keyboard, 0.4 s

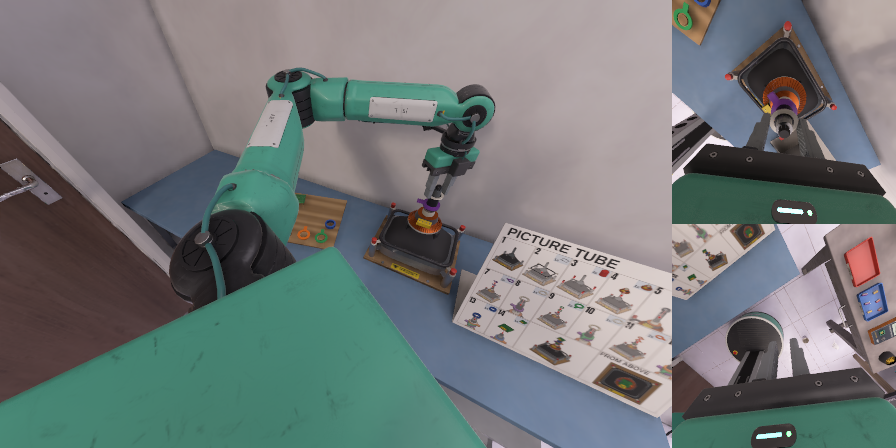R 492 304 -124, 1 100 0, 65 0 -76, 18. L 268 379 472, 0 100 0, 96 0 28, 40. Base. Head 59 47. Camera 643, 0 73 68, 100 0 0

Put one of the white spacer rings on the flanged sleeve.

L> f4 x10
